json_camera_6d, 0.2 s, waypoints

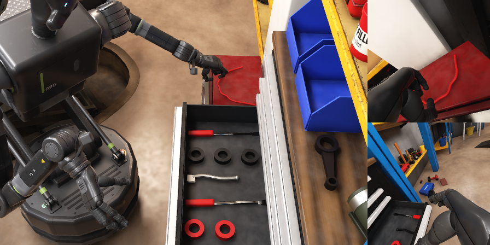R -153 208 1130, 79 37 48, -3 81 -58, 96, tips 15 -12 123, 21 106 124, 4 106 125, -13 107 122, -28 104 102. L 140 -186 1875, 20 60 77, -96 27 4, 10, tips 18 -29 106, 18 -65 107, 6 -43 74, -10 -40 66, -22 -39 59. Camera 1740, 0 -66 -75
{"right": {"position": [-0.153, 0.208, 1.130], "rotation": [0.607, -0.448, -0.657, -0.025, 0.815, -0.579], "gripper": 0.096, "thumb": [0.015, -0.012, 0.123], "index": [0.021, 0.106, 0.124], "middle": [0.004, 0.106, 0.125], "ring": [-0.013, 0.107, 0.122], "little": [-0.028, 0.104, 0.102]}, "left": {"position": [0.140, -0.186, 1.875], "rotation": [0.184, 0.753, -0.632, -0.963, 0.268, 0.039], "gripper": 0.010, "thumb": [0.018, -0.029, 0.106], "index": [0.018, -0.065, 0.107], "middle": [0.006, -0.043, 0.074], "ring": [-0.010, -0.040, 0.066], "little": [-0.022, -0.039, 0.059]}}

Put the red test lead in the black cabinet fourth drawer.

{"right": {"position": [-0.152, 0.207, 1.130], "rotation": [0.606, -0.449, -0.656, -0.025, 0.814, -0.581], "gripper": 0.096, "thumb": [0.015, -0.012, 0.123], "index": [0.021, 0.106, 0.124], "middle": [0.004, 0.106, 0.125], "ring": [-0.013, 0.107, 0.122], "little": [-0.028, 0.104, 0.102]}, "left": {"position": [0.155, -0.168, 1.919], "rotation": [0.201, 0.738, -0.644, -0.979, 0.166, -0.115], "gripper": 0.010, "thumb": [0.018, -0.029, 0.106], "index": [0.018, -0.064, 0.108], "middle": [0.006, -0.043, 0.074], "ring": [-0.009, -0.040, 0.066], "little": [-0.021, -0.039, 0.059]}}
